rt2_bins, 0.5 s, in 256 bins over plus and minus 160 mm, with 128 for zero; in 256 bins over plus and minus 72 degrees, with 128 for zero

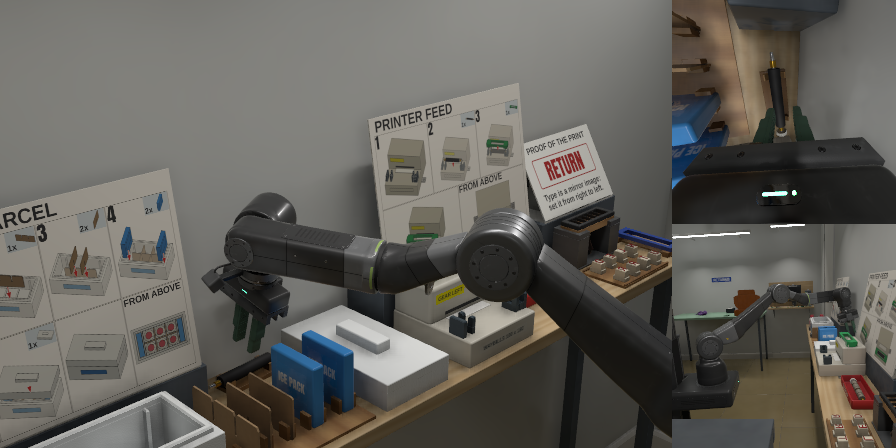R 828 195 77, 26 -2 -97, 97 -5 26, 25. Camera -147 1123 780, 60 -71 -35, -77 -64 -1

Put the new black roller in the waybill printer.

0 130 135 95 128 128 128 176
